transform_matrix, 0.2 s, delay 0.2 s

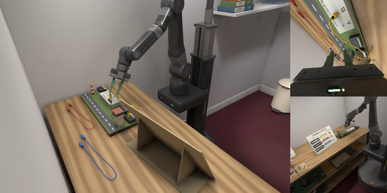R 582 39 146, 57 19 -80, -77 46 -44, 30. Base. Camera 947 947 690, -45 -72 -52, -83 55 -4
matrix: -0.280 -0.772 0.570 0.582 -0.870 0.456 0.189 0.039 -0.406 -0.443 -0.799 0.146; gripper: 0.030
base: 0.000 0.000 0.000

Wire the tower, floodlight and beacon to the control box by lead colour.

matrix: -0.219 -0.791 0.572 0.654 -0.974 0.215 -0.074 -0.034 -0.064 -0.573 -0.817 0.152
